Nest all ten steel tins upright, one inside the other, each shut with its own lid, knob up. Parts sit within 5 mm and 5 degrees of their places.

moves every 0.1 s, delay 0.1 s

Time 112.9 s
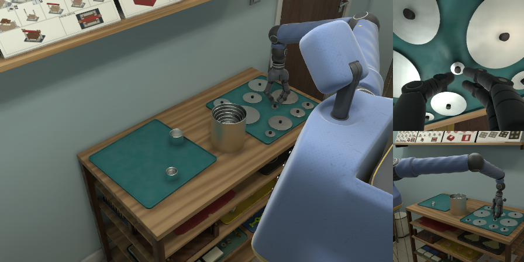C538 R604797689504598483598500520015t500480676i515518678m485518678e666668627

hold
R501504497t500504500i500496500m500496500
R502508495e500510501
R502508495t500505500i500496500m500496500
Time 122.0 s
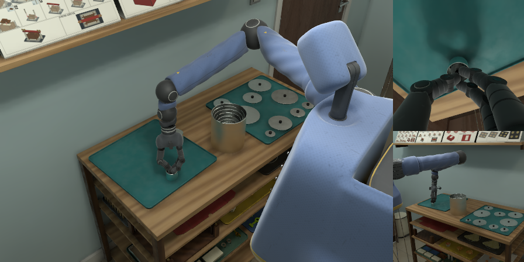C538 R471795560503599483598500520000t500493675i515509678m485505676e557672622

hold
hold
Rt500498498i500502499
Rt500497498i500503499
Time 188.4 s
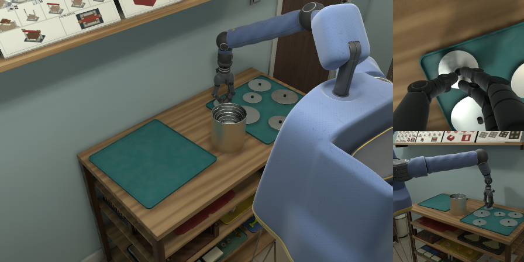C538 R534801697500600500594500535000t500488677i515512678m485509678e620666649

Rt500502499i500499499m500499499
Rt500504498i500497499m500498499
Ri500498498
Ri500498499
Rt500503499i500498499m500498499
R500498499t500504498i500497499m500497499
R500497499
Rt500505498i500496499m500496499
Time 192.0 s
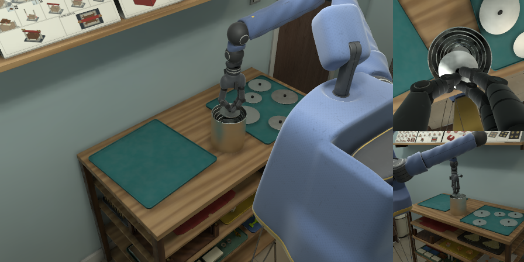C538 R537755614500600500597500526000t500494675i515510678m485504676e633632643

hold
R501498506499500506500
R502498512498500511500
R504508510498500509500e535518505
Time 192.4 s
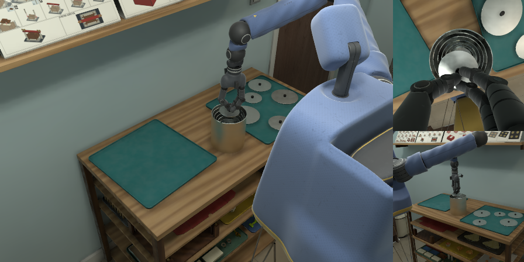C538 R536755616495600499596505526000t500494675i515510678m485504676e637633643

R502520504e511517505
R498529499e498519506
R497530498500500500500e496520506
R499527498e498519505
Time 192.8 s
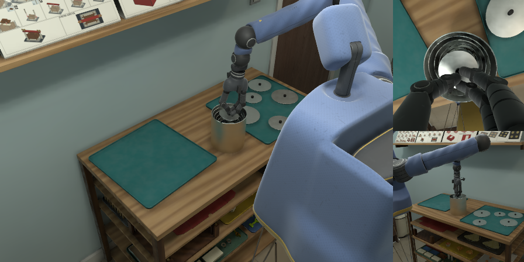C538 R537762618489599498596511526000t500494675i515510678m485504676e643640645

R501522498e499515504
R502515498
R501508498
R501503499
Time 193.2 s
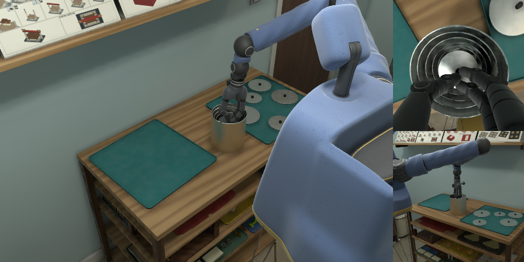C538 R537773618489599497596511526000t500494675i515510678m485504676e642645647

R501501499
R500501499501500498500
R498502498502500495500
R496503498502500492500
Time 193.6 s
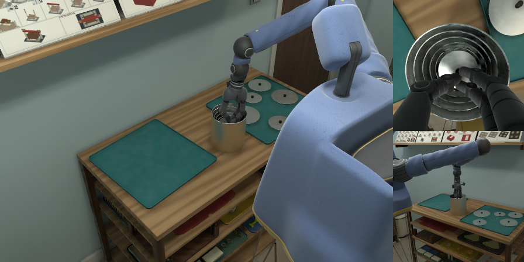C538 R537774618491600498596509526000t500494675i515510678m485504676e641646647

R496504497502500492500
R497502498501500495500
hold
Rt500508496i500492496m500495498
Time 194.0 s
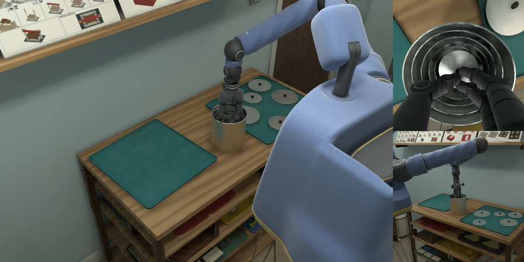C538 R536776618500600500596500526000t500494675i515510678m485504676e630644646

Rt500504498i500495497m500498499
Ri500495498
R499498498t500500499i500498499m500502500
Rt500493501i500504500m500509501
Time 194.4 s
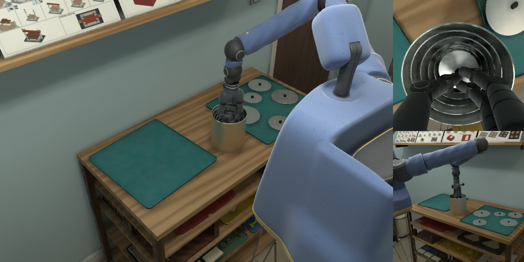C538 R536776618500600500596500526000t500493675i515510678m485505677e630644646

Rt500488501i500508500m500513501
Rt500488502i500509501
Rm500507501
hold
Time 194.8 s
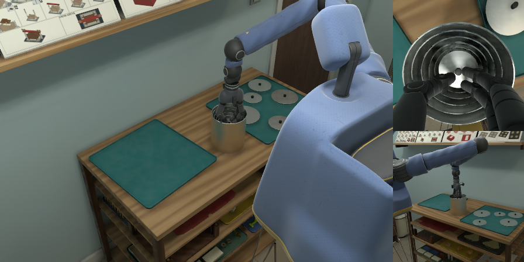C538 R536776618500600500596500526013t500482676i515517678m485517678e630644646

Rt500499500i500501500
hold
R500495498
R500491498
R500483499
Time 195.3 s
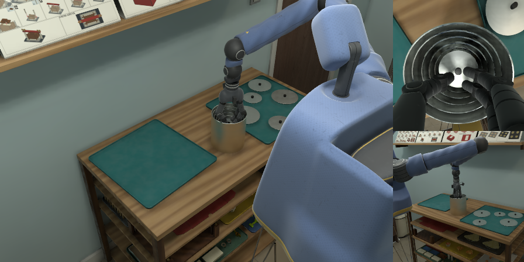C538 R536775618500600500596500526016t500480677i515518678m485518678e630644646

R500475499
R500464499e506480494
R501458502e510475493
R505462513
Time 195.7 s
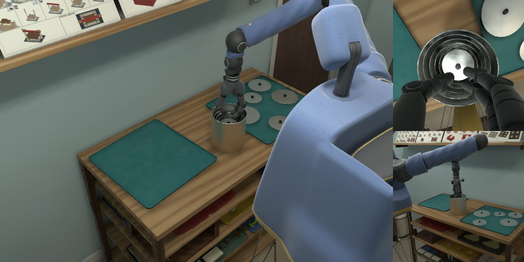C538 R536763618500600500596500526016t500480677i515518678m485518678e632638645

R512475527
R518491541500500499500
R521502550
R523510553e527511502
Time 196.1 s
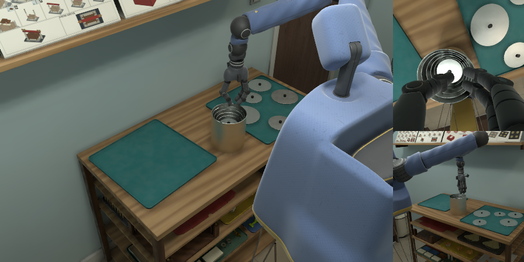C538 R542755631500600500596500526016t500480677i515518678m485518678e642633643

R523515552e524512502
R522517551e521515503
R522519551e518516503
R522521551e514516503
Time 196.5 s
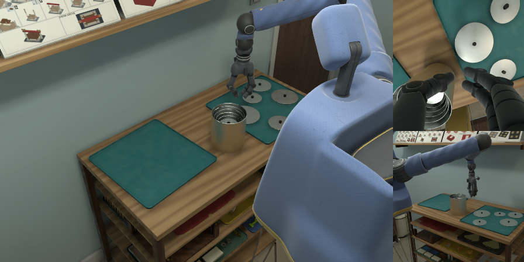C538 R552762654500600499596500526016t500480677i515518678m485518678e652638644

R522522550e511516503
R522522550e509515503
R521523550e505518504
R521523550e502517504
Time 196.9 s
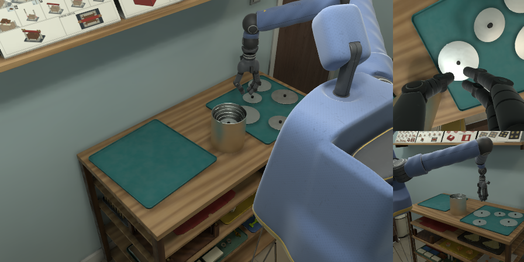C538 R562772676500600499596500526016t500480677i515518678m485518678e657644645

R521524549e499517504
R521526549e496517504
R519527547e494522505
R517529542502500500500e495536507
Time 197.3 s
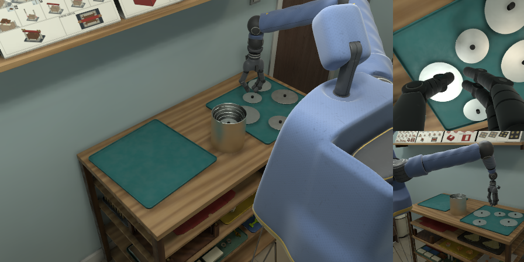C538 R572783697500600499596500526016t500480677i515518678m485518678e657650646

R514530535e499546507
R510528521
R504521508
R499510500
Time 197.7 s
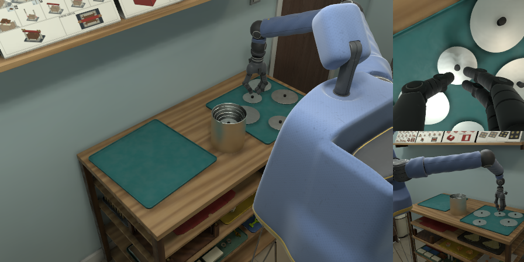C538 R578795710501600499596500526016t500480677i515519678m485518678e656664649

hold
hold
hold
R499504498t500504500i500496500m500496500
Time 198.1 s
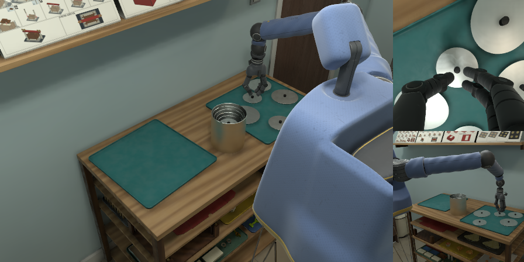C538 R577797710500600500596500526016t500480677i515519678m485518678e656666649

R499508497t500505500i500495500m500495500
R499508497t500505500i500495500m500495500
R499504498t500505500i500495500m500495500
R499501499t500505500i500495500m500495500
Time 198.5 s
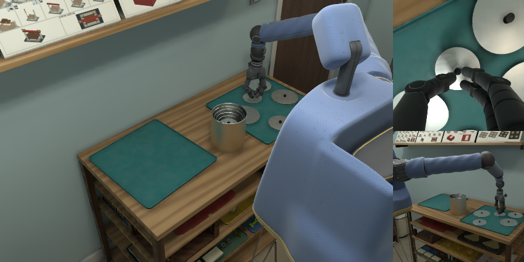C538 R577800710501600500596499526006t500485677i515514678m485514678e655667649

Rt500505500i500495500m500495500
R500498499500500501500t500505500i500495500m500495500
Rt500503499i500498499m500497499
Rt500506497i500495498m500495498
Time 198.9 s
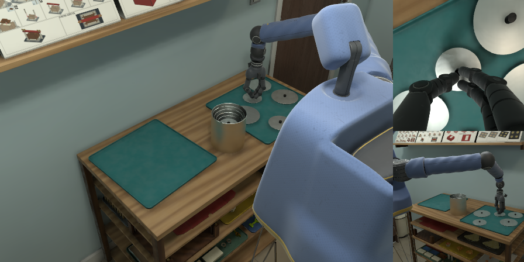C538 R577801710500600500596500526000t500491677i515509678m485508678e655668649

Rt500507497i500494498m500494498
Ri500494498m500495498
hold
Rt500506497
hold
Rt500507497i500493497
R501499498m500496498
hold
Rt500508497
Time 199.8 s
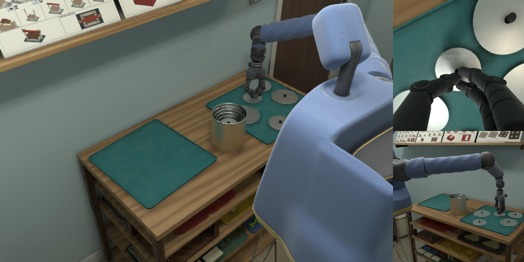C538 R577801710500600500596500526000t500492676i515508678m485505677e656668649

Rm500495498
Rt500508496i500492496
R500494498t500510495i500491496m500494497
R500486497i500490496
R497475490
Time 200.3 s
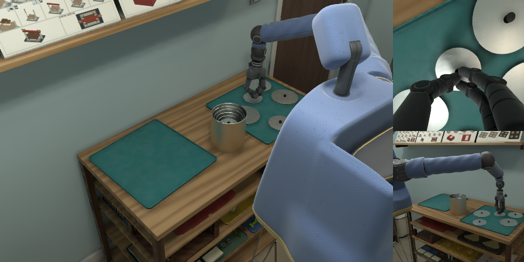C538 R577800710500600500596500526000t500493676i515509678m485504677e656668649

R493465478
R490460467
R488462460
R487465456
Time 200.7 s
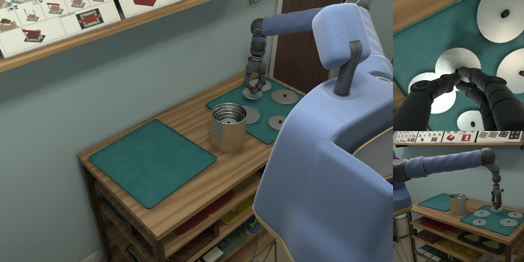C538 R574786700499600501596500526000t500493676i515509679m485504677e661661648

R487467454
R486468453e502485497
R485469452499500499500e499483497
R485470451
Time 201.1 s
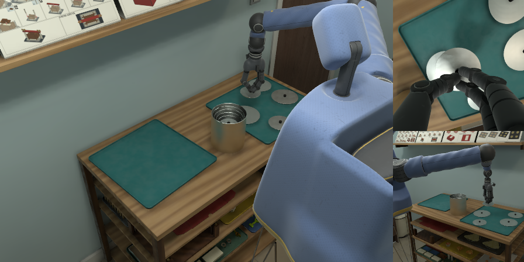C538 R568773682499600501596500526000t500493676i515509679m485504677e665655646

R485470451e495480497
R485471451e492472495
R485472450e491476496
R485473450e492484497
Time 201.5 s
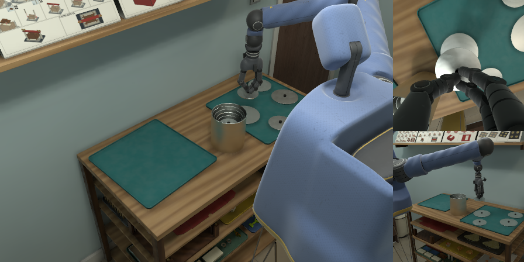C538 R562761662500600501596500526000t500493676i515509679m485504677e664645644

R485474450e490483497
R484476449e484473494
R484478448e482472494
R484485449e482483497
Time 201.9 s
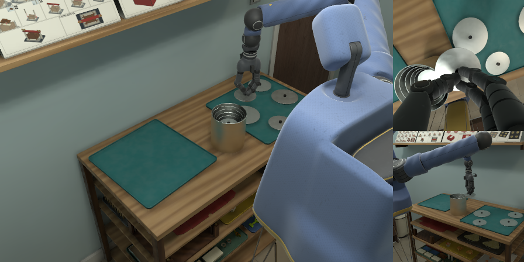C538 R557752644500600501596500526000t500493676i515509679m485504677e660635642

R487496454e482494500
R490507466e485504503
R494515482e490511505
R498516493e496512505
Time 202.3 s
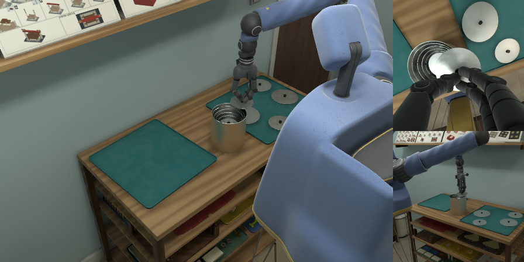C538 R551750626500600501596500526000t500493676i515509679m485504677e651630641

R500508498
hold
hold
hold
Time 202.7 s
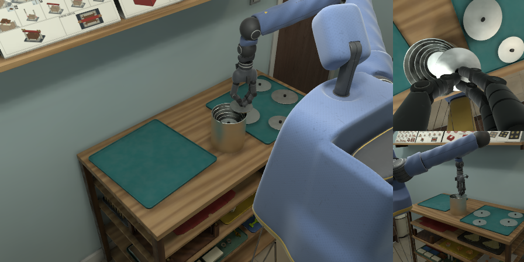C538 R550755625500600500596500526000t500493676i515509679m485504677e650632642

hold
R491499494499500502500
R482499490498500503500
R475498486498500505500
